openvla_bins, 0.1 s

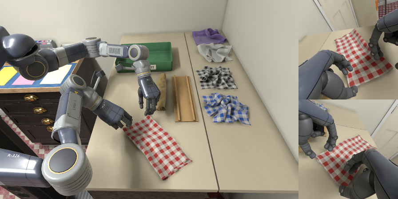R -105 87 755, 26 52 81, 84 29 -45, 34, tips 15 22 125, 23 72 125, 6 71 125, -10 40 66, -22 38 60. L -19 42 792, -12 83 55, -54 -52 67, 34, tips 15 -23 124, 24 -72 125, 6 -71 125, -10 -40 66, -21 -40 59. Base. Camera 641, -7 -72 -70

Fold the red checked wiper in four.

128 130 130 128 128 128 67 127 124 129 128 130 129 128 130 128 128 128 128 128 128 129 128 130 129 128 128 128 57 127 134 130 129 125 129 128 126 129 128 129 130 128 129 129 128 128 128
